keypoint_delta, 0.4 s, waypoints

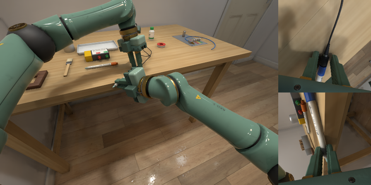R -75 266 339, -76 34 56, 30 94 -18, 11. L -9 256 454, 22 97 -12, 79 -25 -56, 25. Camera 274, 0 68 74, 100 0 0

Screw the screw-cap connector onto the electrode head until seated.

R500500500504511498497491502 L568505452365514597385465582
